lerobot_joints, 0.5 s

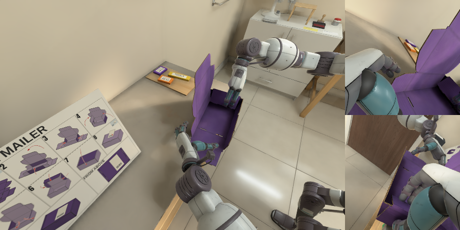R joints 78 40 -49 98 91 -80 -52, 687 -104 852, 1 3 -100, -10 99 3, 44, tips 22 31 153, 30 93 154, 6 98 155. L joints 47 47 -25 98 103 -41 18, 716 176 843, -11 -91 -40, -99 11 2, 119, tips 20 21 148, 30 -136 150, 6 -137 151. Torso joints 416. Base. Camera 581 588 1416, 38 -56 -74, -82 -58 2
{"right_j1.pos": 77.6, "right_j2.pos": 39.6, "right_j3.pos": -48.8, "right_j4.pos": 97.5, "right_j5.pos": 90.7, "right_j6.pos": -79.6, "right_j7.pos": -52.3, "right_grip.pos": 37, "right_thumb_x.pos": 21.5, "right_thumb_y.pos": 30.9, "right_thumb_z.pos": 152.7, "right_index_x.pos": 30.2, "right_index_y.pos": 93.0, "right_index_z.pos": 154.1, "right_middle_x.pos": 5.7, "right_middle_y.pos": 98.3, "right_middle_z.pos": 154.6, "left_j1.pos": 46.8, "left_j2.pos": 46.7, "left_j3.pos": -25.2, "left_j4.pos": 98.5, "left_j5.pos": 102.6, "left_j6.pos": -41.1, "left_j7.pos": 18.2, "left_grip.pos": 100, "left_thumb_x.pos": 20.0, "left_thumb_y.pos": 21.1, "left_thumb_z.pos": 148.1, "left_index_x.pos": 30.0, "left_index_y.pos": -136.4, "left_index_z.pos": 150.2, "left_middle_x.pos": 5.9, "left_middle_y.pos": -136.5, "left_middle_z.pos": 151.2, "t1.pos": 415.7, "forward.pos": 0.0, "left.pos": 0.0, "turn_left.pos": 0.0}

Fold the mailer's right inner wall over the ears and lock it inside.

{"right_j1.pos": 77.6, "right_j2.pos": 39.4, "right_j3.pos": -49.9, "right_j4.pos": 96.9, "right_j5.pos": 89.1, "right_j6.pos": -79.9, "right_j7.pos": -52.1, "right_grip.pos": 24, "right_thumb_x.pos": 21.8, "right_thumb_y.pos": 33.1, "right_thumb_z.pos": 152.4, "right_index_x.pos": 30.0, "right_index_y.pos": 88.2, "right_index_z.pos": 154.2, "right_middle_x.pos": 5.8, "right_middle_y.pos": 93.4, "right_middle_z.pos": 154.4, "left_j1.pos": 41.5, "left_j2.pos": 46.1, "left_j3.pos": -22.2, "left_j4.pos": 100.6, "left_j5.pos": 107.1, "left_j6.pos": -39.7, "left_j7.pos": 17.2, "left_grip.pos": 100, "left_thumb_x.pos": 20.0, "left_thumb_y.pos": 37.6, "left_thumb_z.pos": 136.5, "left_index_x.pos": 30.1, "left_index_y.pos": -153.9, "left_index_z.pos": 136.4, "left_middle_x.pos": 5.9, "left_middle_y.pos": -155.0, "left_middle_z.pos": 137.2, "t1.pos": 415.1, "forward.pos": 0.0, "left.pos": -0.1, "turn_left.pos": 0.0}
